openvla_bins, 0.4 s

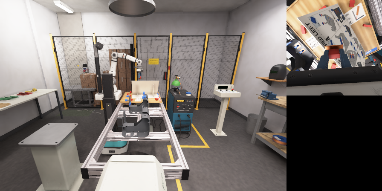R -51 -280 1819, 1 95 30, 47 -27 84, 27. Base. Camera 638, 0 -96 -30

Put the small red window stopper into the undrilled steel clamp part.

127 170 72 128 112 124 0 128 128 128
